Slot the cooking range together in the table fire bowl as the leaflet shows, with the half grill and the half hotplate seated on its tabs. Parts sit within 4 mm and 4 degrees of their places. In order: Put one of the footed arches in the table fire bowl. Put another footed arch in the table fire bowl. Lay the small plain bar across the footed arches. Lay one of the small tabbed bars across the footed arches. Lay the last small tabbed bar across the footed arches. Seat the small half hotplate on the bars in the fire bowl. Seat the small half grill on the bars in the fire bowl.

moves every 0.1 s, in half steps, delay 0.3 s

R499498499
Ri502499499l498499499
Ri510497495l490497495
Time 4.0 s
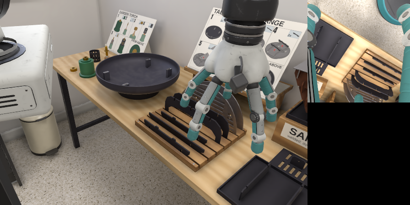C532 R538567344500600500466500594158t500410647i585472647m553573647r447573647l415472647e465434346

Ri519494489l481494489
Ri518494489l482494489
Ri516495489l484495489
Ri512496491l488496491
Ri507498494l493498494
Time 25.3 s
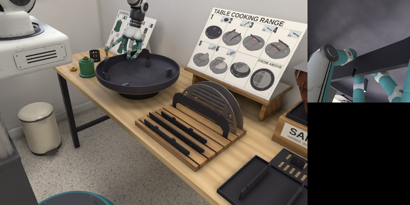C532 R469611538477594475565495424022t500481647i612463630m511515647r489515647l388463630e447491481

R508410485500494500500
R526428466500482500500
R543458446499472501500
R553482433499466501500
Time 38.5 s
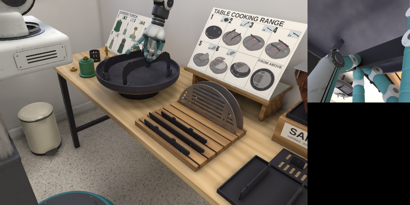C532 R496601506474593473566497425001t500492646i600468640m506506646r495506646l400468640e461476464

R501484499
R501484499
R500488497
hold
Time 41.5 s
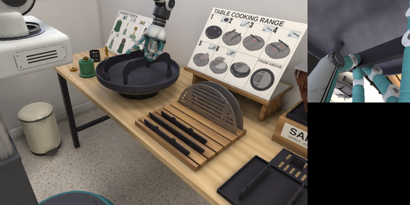C532 R496601507472593474566499425001t500491646i600468640m506506646r495506646l400468640e461477464

R501486499
R501486499
R500486497
R500488497
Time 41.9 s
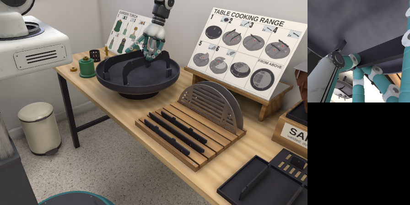C532 R495600506472593474566499425001t500491646i600468640m506506646r495506646l400468640e461476463

hold
R500494497
hold
hold
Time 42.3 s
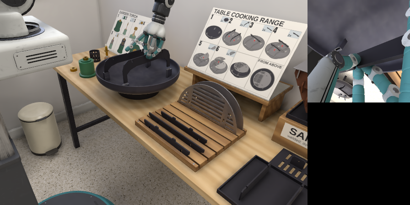C532 R495598506472593474566499425001t500491646i600468640m506506646r495506646l400468640e460475463

R500496497
R501500499501504501500
R503504497501506499500
R502506496
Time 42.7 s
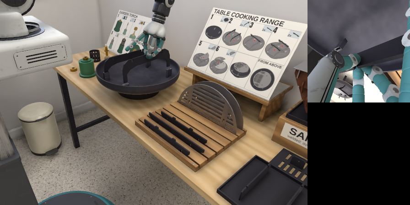C532 R495598506472593474566499425001t500491646i600468640m506506646r495506646l400468640e460475463

R500504497
R499506499
R499506499t500516490r511485487
R500506497501500501500
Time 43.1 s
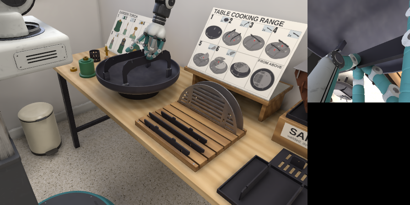C532 R496599506472593476564499423001t500491646i600468640m506506646r495506646l400468640e461475463

R502506496
R503506495504500502500
R505506493507500505500
R503504492505500506500
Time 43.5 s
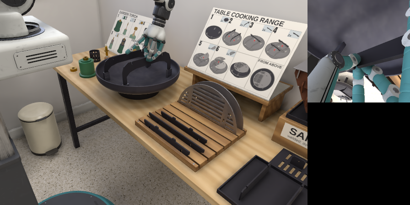C532 R496601507472593476564499423001t500491646i600468640m506506646r495506646l400468640e461477464

R503504492504500504500
R503506495505500503500
R502506496
R502506496
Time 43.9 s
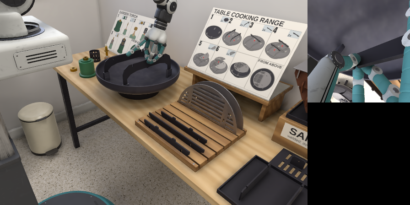C532 R496604506469593479564504423001t500491646i600468640m506506646r495506646l400468640e463478463

R500506497
R500506497
R500506497
R500506497
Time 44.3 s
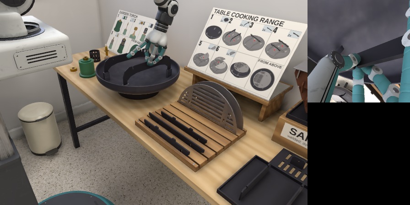C532 R497606505468593481563506423001t500491646i600468640m506506646r495506646l400468640e464479463

R500504497
hold
hold
R501496499
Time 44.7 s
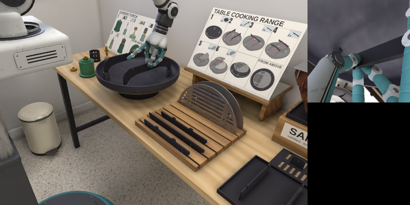C532 R497608505468593481564506423001t500491646i600468640m506506646r495506646l400468640e465481463

hold
R500496497
hold
R500494497
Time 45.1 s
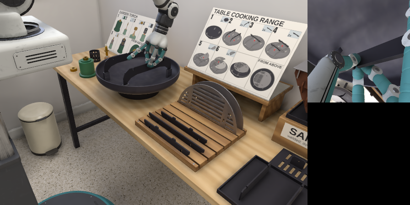C532 R497608505468593481564506423001t500491646i600468640m506506646r495506646l400468640e465481463

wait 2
Rm489486487r510485487
R500498497t500514492m490488490r508487490
R499502496t500506497m497495496r503494496
R497504497t500499500m502500500r498500500
Rm502501500r498501500
R496504496t500499500m502500500r498500500
Rm502501500r498501500
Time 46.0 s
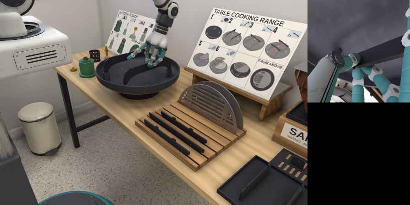C532 R497608506468593481564506423002t500490647i600468640m506506646r494506646l400468640e465481463

Rt500498500m502502500r498502500
Rt500494499i503499498m503505500r496506500l497499498
Rt500491499i507498495m504508500r495508500l494498495
R500498497t500494500i509497492m502506501r497506501
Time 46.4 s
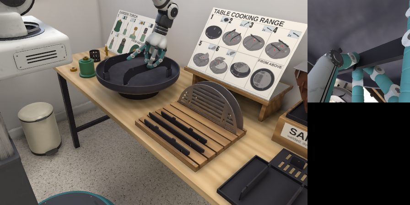C532 R497609505468593481563506423006t500488647i600468640m509507646r493507646l400468640e465481463

Rt500498500i508497493
Ri507498494l491497492
Rm499500500r501500500l489496491
Ri507498494m499500500r501500500
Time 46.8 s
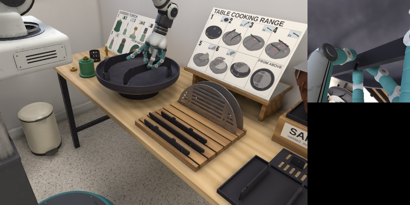C532 R496609505468593481564506423022t500481646i605466636m512514646r488514646l398467639e465481463

R500496497i504499496
Ri503499497
R500496497l497499497
hold
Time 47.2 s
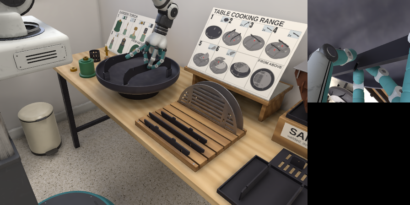C532 R497609505468593481564506423021t500481646i611464631m511515647r489515647l391464632e465481463

hold
R500470497
R500442494501498501500
R504420486503494500500
R507418475503488500500
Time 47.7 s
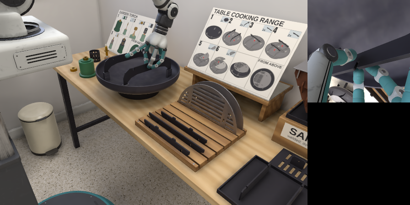C532 R497609505468593481564506423021t500481646i612464630m511515647r489515647l389464631e465481463

R513442461506478497500
R514476447509470498500
R516494440509466498500
R517498439509466498500
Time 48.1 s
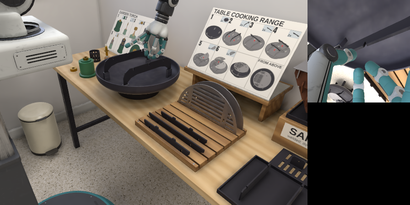C532 R497596504468593481566507425021t500481646i612464630m511515647r489515647l389464631e462471458

R517498439510464496500
R517498439510464496500
R515500438510466496500
R516500440509466498500
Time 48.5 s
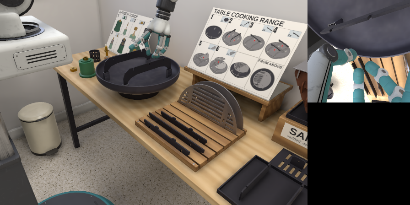C532 R501591491475595481583510445021t500481646i612464630m511515647r489515647l389464631e460463452

R517500439510464496500
R517500439510464496500
R516498437509466495500
R516498440509466495500
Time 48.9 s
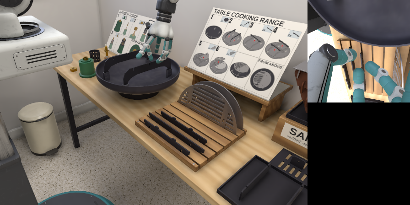C532 R505591479483597482595511469021t500481646i612464630m511515647r489515647l389464631e459458445

R516500440510466496500
R517500439509466498500
R517502439509466498500
R517506439510464496500
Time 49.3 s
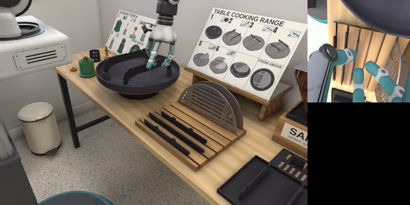C532 R508592466490599486599509496021t500481646i612464630m511515647r489515647l389464631e459453438

R516518434510464496500
R518532433510466496500
R518552430510468496500
R519568429507468496500
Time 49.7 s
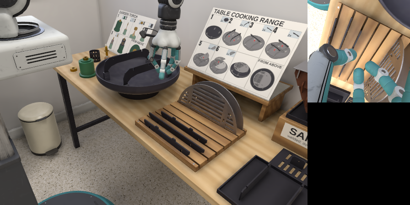C532 R512593453495600492597507523021t500481646i612464630m511515647r489515647l389464631e459450430

R518578433507472496500
R516582440507476496500
R514582444506478497500
R513576448506480497500
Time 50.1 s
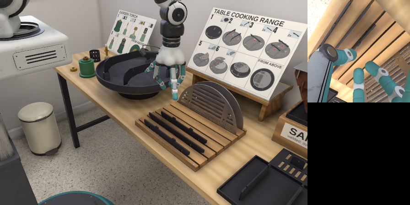C532 R516603438499600498589502546021t500481646i612464630m511515647r489515647l389464631e467454424

R511562458504484496500
R506546468503488497500
R502524482
hold
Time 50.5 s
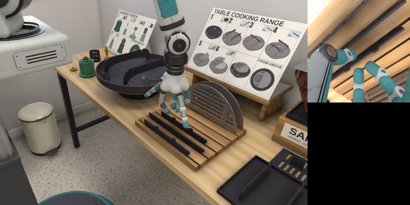C532 R520621427500600503579498561021t500481646i612464630m511515647r489515647l389464631e479465417

R499498501499498499500
R499498501
hold
hold
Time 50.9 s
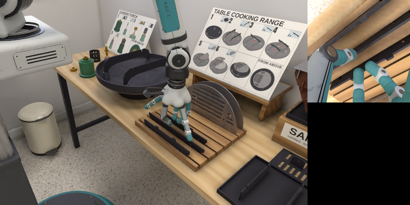C532 R521628422501600505576496565021t500481646i612464630m511515647r489515647l389464631e483471415

hold
R497498500
R496498501
hold
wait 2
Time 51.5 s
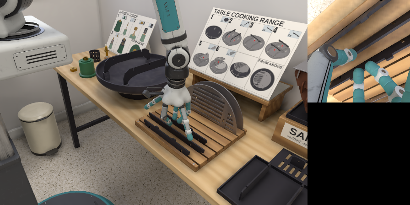C532 R521628422501600504576497565021t500481646i612464630m511515647r489515647l389464631e483471415

R501522499499502499500
R503546497497502497500
R503552497
R500544497
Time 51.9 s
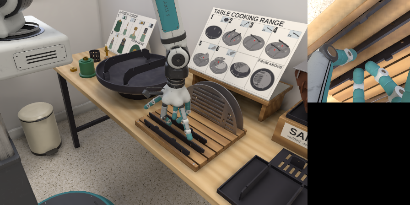C532 R521628423501600504576496565021t500481646i612464630m511515647r489515647l389464631e483470415

R499526499
hold
hold
hold
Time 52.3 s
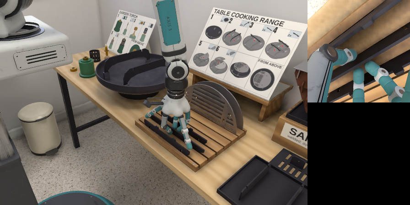C532 R521639422502600503576497565021t500481646i612464630m511515647r489515647l389464631e488479416

Rt500503500m498497500r502497500
Rt500504500m497496500r503496500
Rt500504500m497496500r503496500
Rt500504501m497495500r503495500
Rt500504501m497495500r503495500
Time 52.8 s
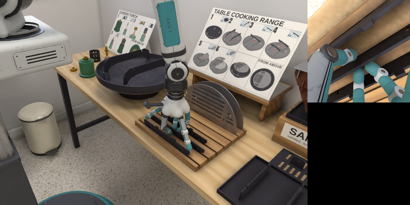C532 R522639422502600503576496565019t500483646i612464630m510514647r490514647l389464631e488480416

Rt500505500m496495500r504495500
Rt500506499m496495500r504495500
Rt500506499m495494501r505494501
Rt500505497m495494497r505495496l499500499
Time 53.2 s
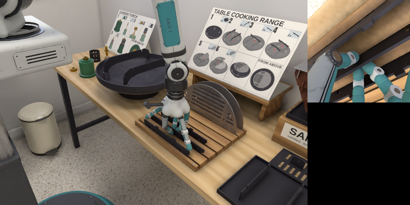C532 R522639422502600503576496565008t500488647i612464630m507509648r493509647l389464631e488480416

Rt500512492i495501504m491489490r509489490l501500501
Rt500520485i494502505m487484483r513484483l504501504
Rt500521485i494502505m487484484r513484485l506502505
Rt500521486i494502505m487483485r513483486l507502506
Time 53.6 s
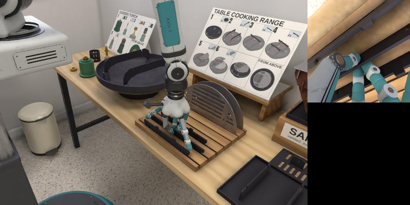C532 R522639422502600503576496565004t500490648i612464630m506507651r494508650l389464631e488480416

Rt500520487i494502505l506502505
Ri494502504l506502505
R499494499i494502504l504501503
Ri494502504
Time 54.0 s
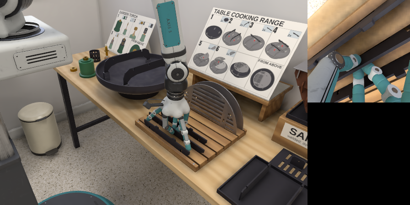C532 R522639422502600503576496565002t500492646i605466636m506507648r494507647l395466636e488480416

Ri493502504
Ri493502504
hold
R499494499i495502503
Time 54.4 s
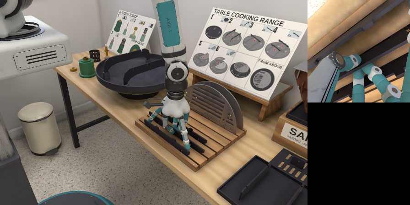C532 R522639422502600503576496565002t500492646i598468640m506507648r494507648l400467640e488480416

R499478499
R497458500
R497438500
R499424499
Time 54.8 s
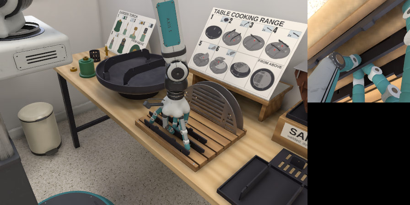C532 R522638422502600503576496565002t500492646i591470644m506507648r494507648l400467640e488480416

R499408499
R497396500
R495392510
R489396523
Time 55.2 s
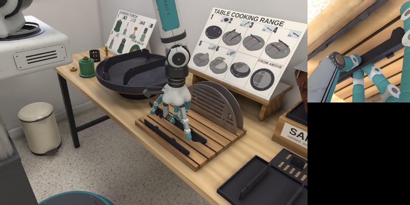C532 R522625422502600503576496565002t500492646i590471645m506507648r494507648l400467640e482470415

R478410547
R469428571500500500500
R464450586
R460468593
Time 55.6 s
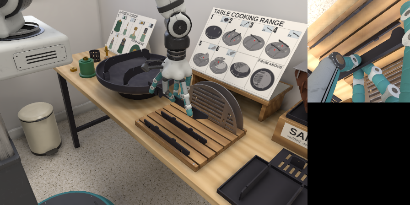C532 R521605424503600503576496565002t500492646i590471645m506507648r494507648l400467640e469454415

R458478597501500499500
R456484598
R458488600503500500500
R458492600t500520486m486483486r512482486
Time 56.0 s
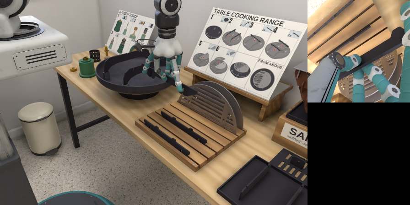C532 R513593445503600502576496565002t500492646i590471645m506507648r494507648l400467640e458447422

R458496600503500500500
R458500600
R459500598
R459498598503500500500
